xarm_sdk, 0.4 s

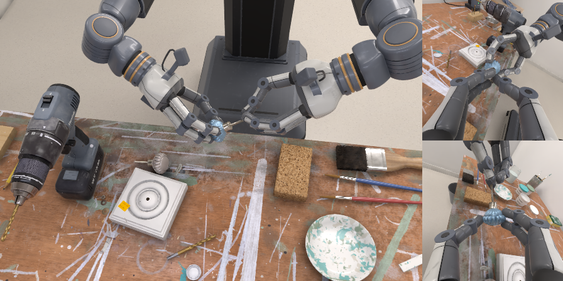R 725 -34 127, 34 82 -47, 87 -9 48, 30, tips 0 -24 145, 12 24 146, -12 22 146. L 718 35 163, 20 -84 -50, -89 -37 28, 0, tips 0 8 145, 12 -3 145, -12 -9 147. Camera 1081 48 660, -52 -13 -85, -15 99 -6
right.set_servo_cartesian([725.3, -34.4, 126.8, 134.3, -48.1, 121.2])
right.set_gripper_position(202)
right.move_thumb(0.0, -24.3, 144.9)
right.move_index(11.5, 23.7, 146.1)
right.move_middle(-11.5, 21.8, 145.7)
left.set_servo_cartesian([718.1, 34.6, 163.4, 150.8, -55.2, -42.5])
left.set_gripper_position(0)
left.move_thumb(0.0, 7.8, 144.8)
left.move_index(11.5, -3.2, 144.6)
left.move_middle(-11.5, -8.8, 146.8)

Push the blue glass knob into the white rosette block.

right.set_servo_cartesian([725.3, -34.3, 127.2, 134.2, -48.1, 121.4])
right.set_gripper_position(103)
right.move_thumb(0.0, 5.9, 131.2)
right.move_index(11.5, -1.3, 136.2)
right.move_middle(-11.5, -1.7, 136.1)
left.set_servo_cartesian([721.5, 37.5, 159.8, 121.1, -14.6, 4.5])
left.move_thumb(0.0, 0.7, 141.9)
left.move_index(11.5, -2.2, 144.2)
left.move_middle(-11.5, 0.1, 142.9)
